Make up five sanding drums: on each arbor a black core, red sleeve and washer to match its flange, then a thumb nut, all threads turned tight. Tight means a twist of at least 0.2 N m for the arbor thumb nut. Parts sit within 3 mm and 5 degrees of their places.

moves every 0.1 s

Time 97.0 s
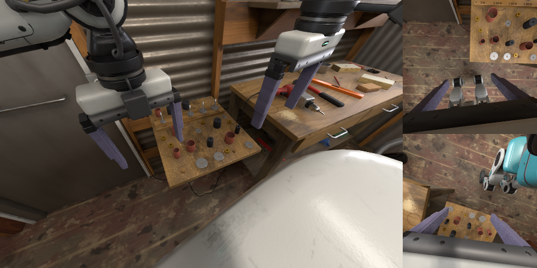C546 R546555320500600500417500444128e613499288 L470567301500600500583500556128e413511254 E466546

hold
hold
R500500500500501501500
R500501501499502502500
R501502502499503503500
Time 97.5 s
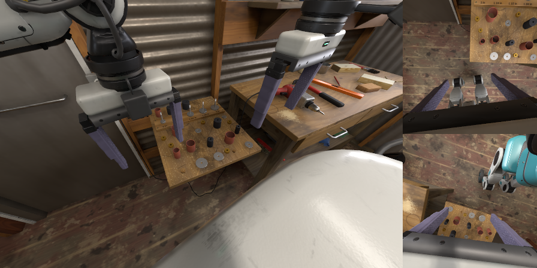C546 R546555320499600500416499445128e614500288 L470567301500600500583500556128e413511254 E466546

R501503503499504504500
R500503503498505505500
R500504504497507506500
R499505504497507507500
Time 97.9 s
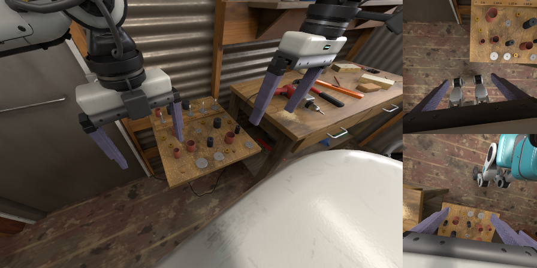C546 R546556321491600497413491452128e617505288 L470567301500600500583500556128e412511254 E466546

R498506504497507507500e508521503
R496507505496508508500e507524506
R494508505495507508500e506526508
R491509505494506508500e504527510
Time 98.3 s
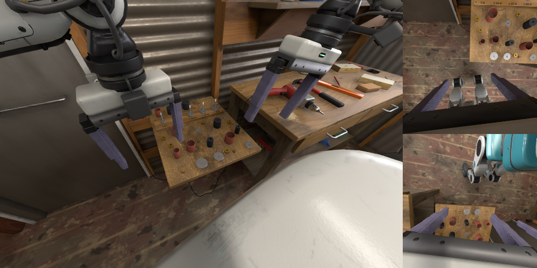C546 R544560324476597492410475464128e620516290 L470568301500600500583500556128e412511254 E466546

R488510504494506508500e501527512
R485510504493506508500e498526515
R482509504493504507500e496526518
R480509503493503506500e492524521
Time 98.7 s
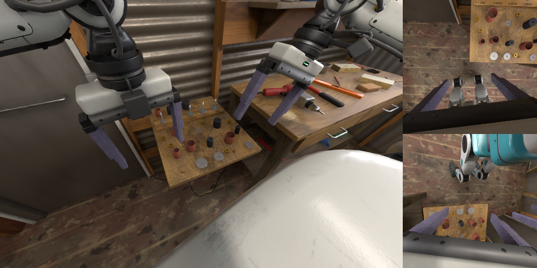C546 R538564325466593485411463473128e620527297 L470567301500600500583500556128e412511254 E466546

R477509502493502504500e490522523
R475507502494501503500e487516524
R474506501495501501500
R474506500496500500500e481510525
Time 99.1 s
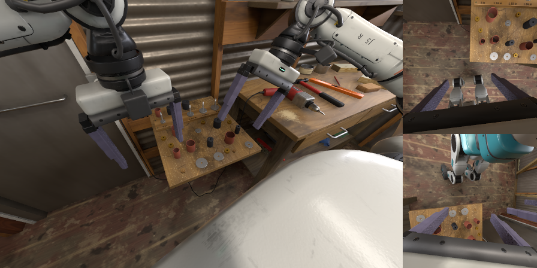C546 R526567326461589476412457479128e614535307 L470567301500600500583500556128e412511254 E466546

R474505500497500498500e480503524 Le501499500
R475504501498500496500e479497522
R475501501499500494500e475490525 Le500499499
R478501501500499493500e476486521
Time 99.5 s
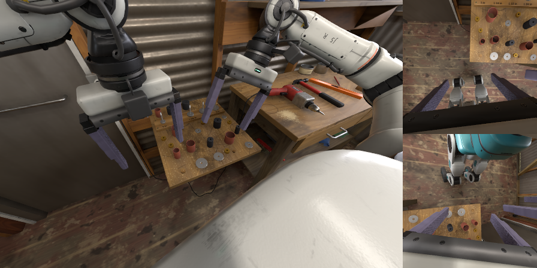C546 R516569326468591473410462480128e604535318 L470568301500600500583500556128e413511254 E466546

R483502502502500493500e479484516
R486501504503501492500e481481513
R489500506504502492500e480479511
R492499508506503491500e482478508
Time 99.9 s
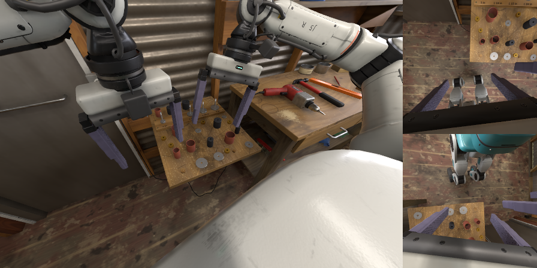C546 R510569328479595478405475480128e595527324 L470567301500600500583500556128e413511254 E466546

R495498509506504491500e484476505
R497497509506504492500e487476502
R499496510507504493500e488477500
R501496511507505493500e491478498
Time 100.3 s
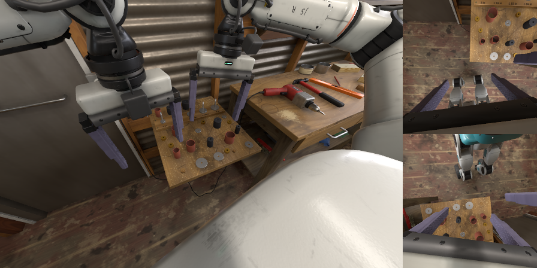C546 R509568332489599487402487484128e588516325 L470567301500600500583500556128e413510254 E466546

R502496511506505493500e491480498
R503495510506504494500e492482497
R503495509505504495500e495485496
R503496507504503497500e496489497
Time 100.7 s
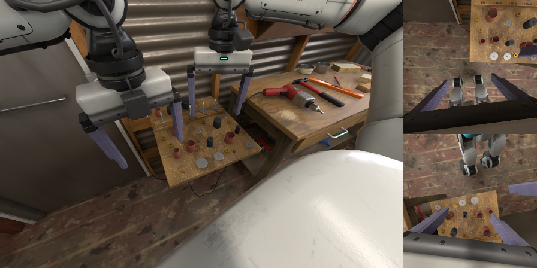C546 R510565337498600497400498491128e585508324 L470567301500600500583500556128e413510254 E466546

R503497505504502497500e498491497
R502498504503502498500e498493498
hold
hold
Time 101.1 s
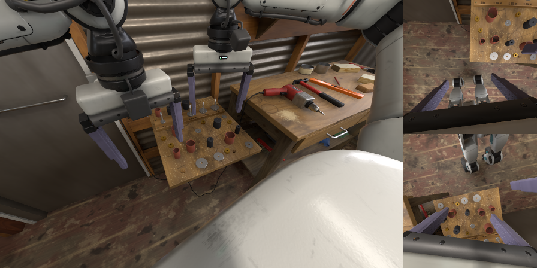C546 R511565338500600500400500493128e584505323 L470568301500600500583500556128e413511254 E466546

hold
hold
B503500497
B511500488
B524499475
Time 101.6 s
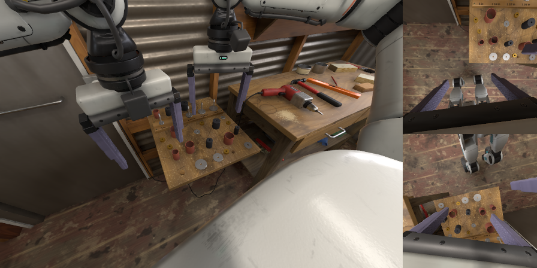C546 R511565338500600500400500493128e584506324 L470567301500600500583500556128e413511252 E466546

R500501502 L500501502 B537499462
R501501502 B548498450
B556497442
B561497437
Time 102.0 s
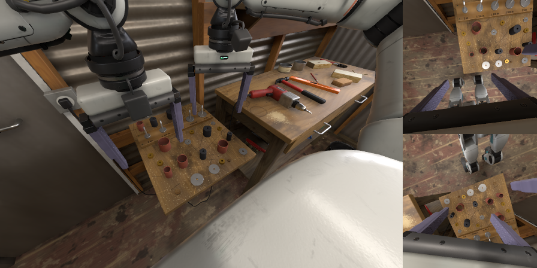C546 R511565338500600500400500493128e584506322 L470568301500600500583500556128e414511249 E466546

L501500501 B563496435
B561496436
L501500500 B555497441
B547498449
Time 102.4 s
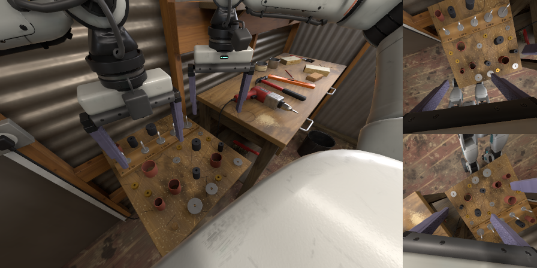C546 R511565338500600500400500493128e585506323 L471568301500600500583500556128e413510254 E466546

B538498460
B526499473
B512500487
R499499498 L500499498
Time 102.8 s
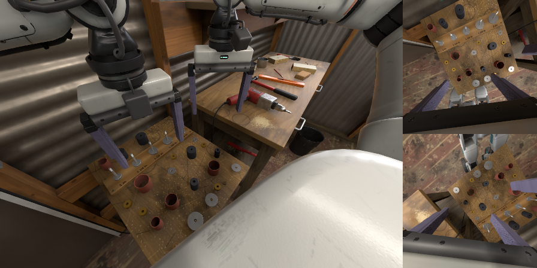C546 R511565338500600500400500493128e585506323 L471568301500600499583500556128e413510253 E466546

hold
hold
hold
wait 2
E504502
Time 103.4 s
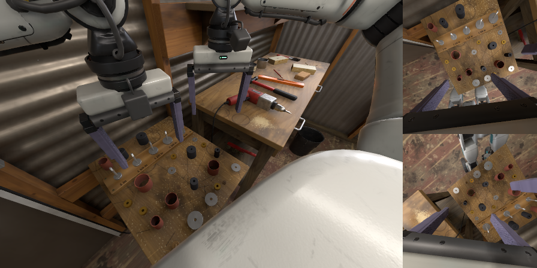C546 R511565338500600500400500493128e584506323 L470568301500600500583500556128e413511254 E466546

E523510
E551521
E575531
E580533
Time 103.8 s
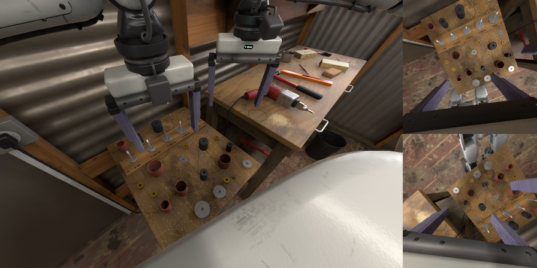C550 R529564335500600500400500510128e599504309 L483566306500600500591500541128e418509269 E476550

E562525
hold
hold
hold
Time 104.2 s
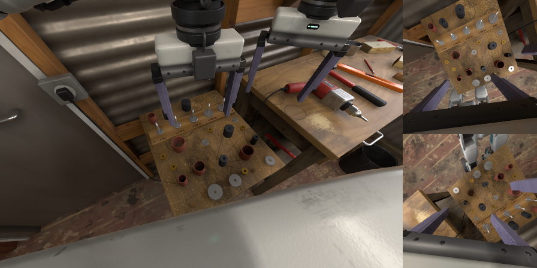C555 R550562328500600500405500530128e612503288 L498565309500600500598500522128e427508286 E487555

hold
hold
hold
R501502501500500500460 L498500499
R508509504499501500460 L487501497500503500500
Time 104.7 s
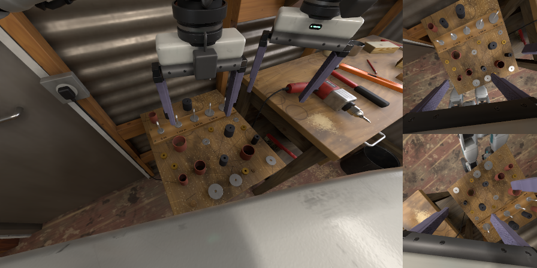C555 R551563328500600500405500531128e613503287 L498565308500600500598500520128e427508287 E488555

R516519507497503501460 L473502495500505500500
R517530507495505502500 L461504493500508500500
R514539506494506502460 L454505491500511500500
R510544503494506502460e504516503 L451506490499513501500
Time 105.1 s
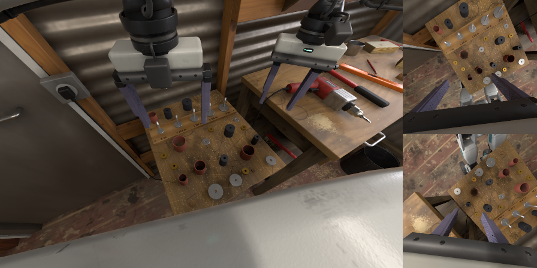C555 R558577331497600492408500538061e616510287 L481566305501600501600499507128e412511283 E488555

R506547501493507503467e503515504 L450506490499514501500
R503548500493508503500e501516506 L451506490499514501500
R501549500493508503500e501521507 L450507490500515501500
R500548499494507504500e501524507 L450507490500515500500
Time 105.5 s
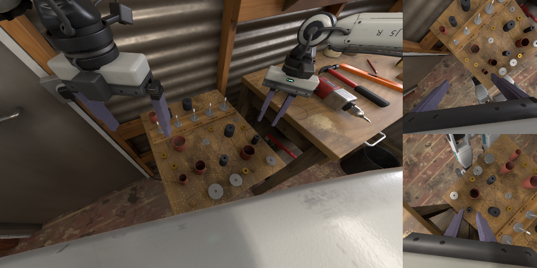C555 R559598331490598482412501548038e617517290 L459569300500600501599500484128e393516273 E488555

R500546499495507504500 L451506490499515500500
R500538499496505503500 L451506490499514501500
R500528499498503502500 L451506490499514501500
R499518500499502501500 L450506490500513501500e472508460
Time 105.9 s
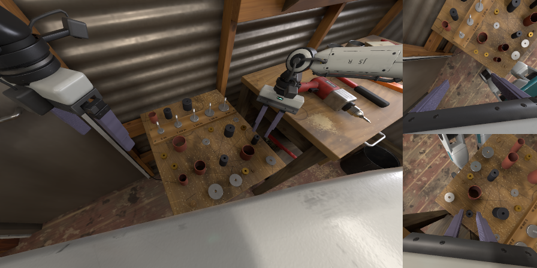C555 R559612330486596477416500554038e616525292 L440572297501600500594499466128e378523258 E488555

R500511500 L452507489500511501500
R500505500 L462508492500508501500
L474508495499505501500
L486505497
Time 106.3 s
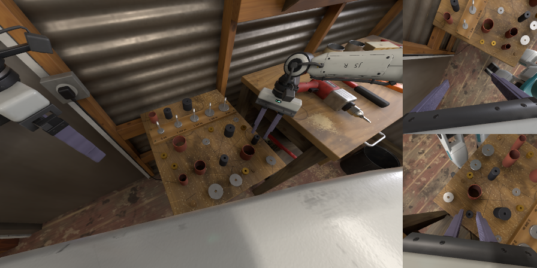C555 R559615330485596477416500554038e616526293 L423575293500600500588500453128e370526244 E488555

L495502499500501501500
hold
L501500500500500500500
hold
hold
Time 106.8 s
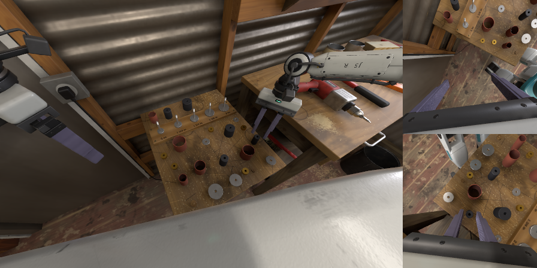C555 R559615330485596477416500554038e616526293 L422575293500600500588500453128e369527243 E488555

R500517500
R500532500
R500527500
R500512501
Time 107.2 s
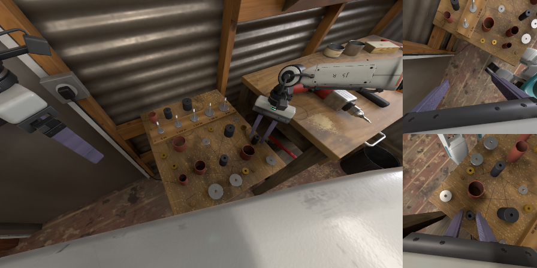C555 R559624330485596476416500554038e614529295 L422575293500600500588500453128e369526243 E488555

R500504500 L500500500
hold
R500500500
R500499500500500500475
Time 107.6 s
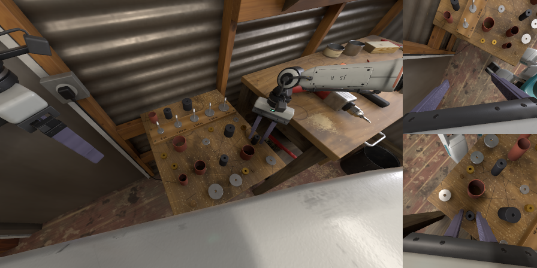C555 R559626331485596477416500554038e614529295 L422575293500600500588500453128e369527243 E488555

hold
R500500500
hold
hold
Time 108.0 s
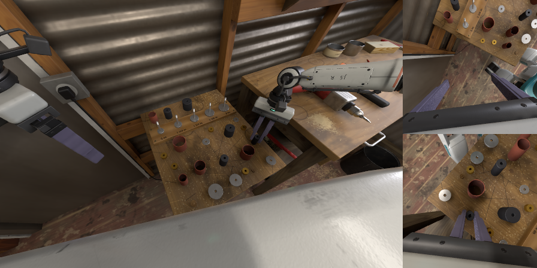C555 R559625331485596477416500554022e614529295 L422575293500600500588500453128e369527243 E488555

hold
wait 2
R498486501500502500500
R493473501500504500500
R483468502500506500500
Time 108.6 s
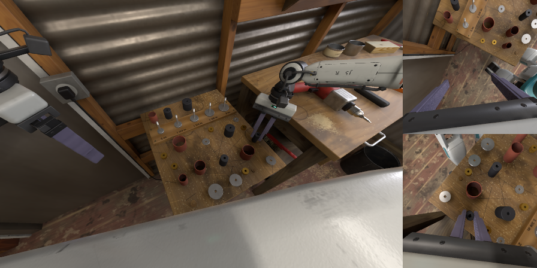C555 R557620331484596478418500557022e615528294 L422575293500600500588500453128e369527243 E488555

R472472503500508500500
R460477505500510500500
R452484505500511500500
R448489506500513500500e472489521
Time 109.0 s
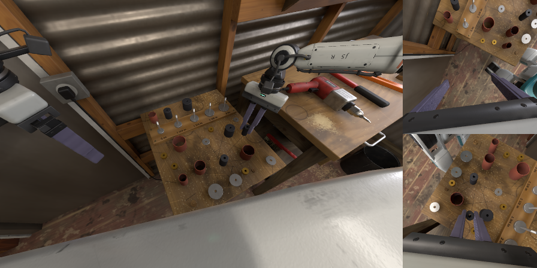C555 R541610333482596480427500568022e608524299 L422575293500600500588500453128e369527243 E488555

R447493506500514501500e470490520
R447494506500515501500
R447494506500515501500
R447494507501515500500
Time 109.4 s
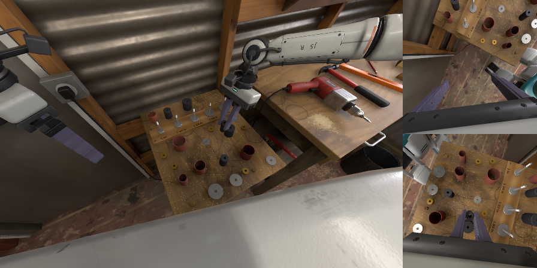C555 R518606335478596484443501582022e594520308 L422575293500600500588500453128e369526243 E488555

R448494507501516500500
R448494507500516501500e462491512
R448494507500515501500
R447494507501515501500
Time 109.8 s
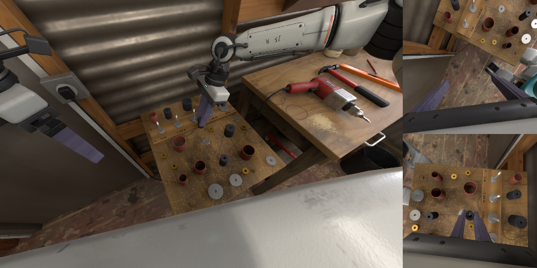C555 R495604338475596489464501593022e577517314 L422575293500600500588500453128e369527243 E488555

R447495506501515500500
R448494506501514500500
R448494506501513501500
R448494507501512501500
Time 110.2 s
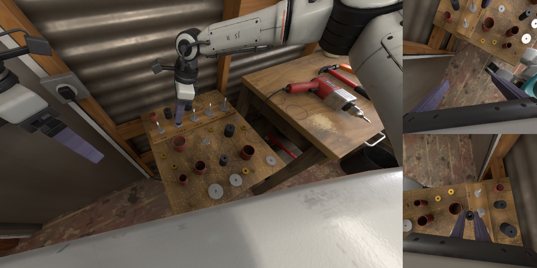C555 R472602341473596496485500599022e557516316 L422576293500600500588500453128e369527243 E488555

R450494507501511501500
R458496505501509501500
R468498504501506501500
R481501503500503500500
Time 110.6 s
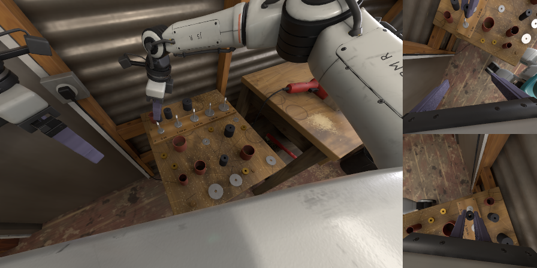C555 R454600343473596500498500600022e539519314 L423576293500600500588500453128e369527243 E488555

R492504502500501500500
R498504501
hold
R500500500
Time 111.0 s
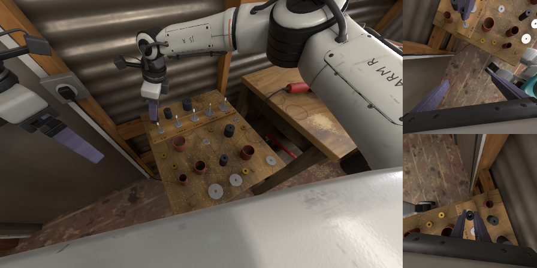C555 R451601343473596500499500600022e537520313 L422576293500600500588500453128e369527243 E488555

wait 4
R500501500
R500503500
R500505500500496500500
R500505500500488500500
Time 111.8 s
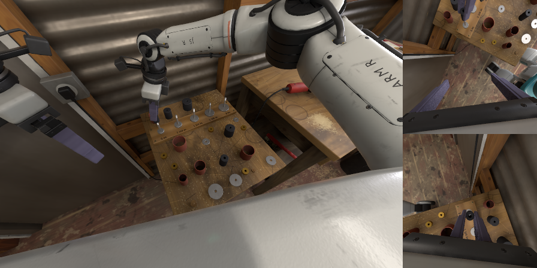C555 R451602343473596499496500600022e536521313 L422576293500600500588500453128e369527243 E488555

R500505500500483500500
R500505499500482500500
R500505500500486500500
R500504500500493500500
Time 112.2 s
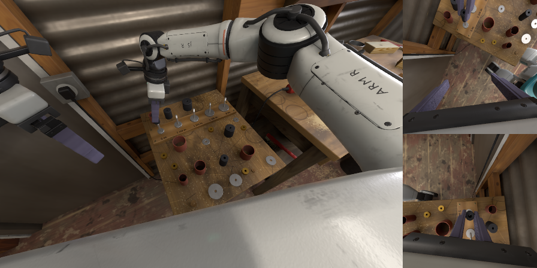C555 R451604343474596492473500596023e534526313 L422576293500600500588500453128e369527243 E488555

R500501500
R500500500501500500500
hold
hold
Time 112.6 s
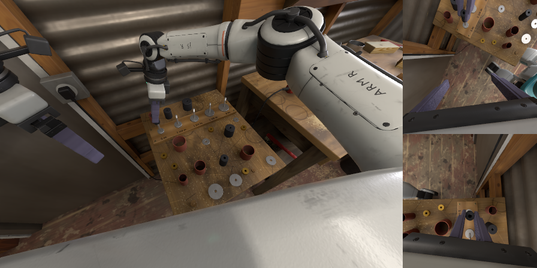C555 R451604343474596492471500596024e534526313 L422576293500600500588500453128e369527243 E488555

R500508501
R500516500
R500521500e496508500
R500520500
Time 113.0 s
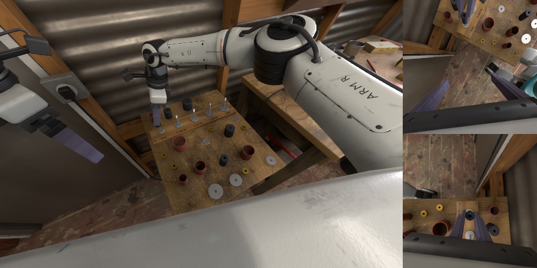C555 R451609343474596492471500596024e533529313 L422576293500600500588500453128e369527243 E488555

R500519500
R500518501
R500514501
R500508501500500500511
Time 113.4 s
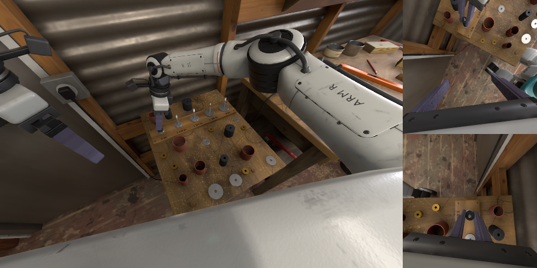C555 R451618343474596492471500596024e532533313 L422576293500600500588500453128e369527243 E488555

R500503500
hold
hold
hold
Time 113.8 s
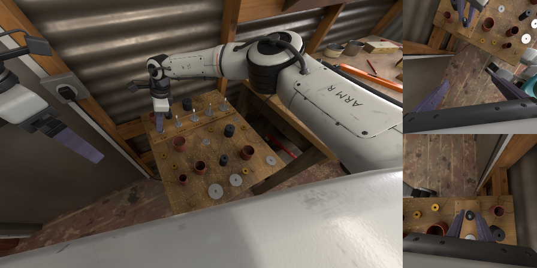C555 R451619343474596492471500596034e532534313 L422576293500600500588500453128e369527243 E488555

hold
R500500500
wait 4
R500500499
hold
hold
hold
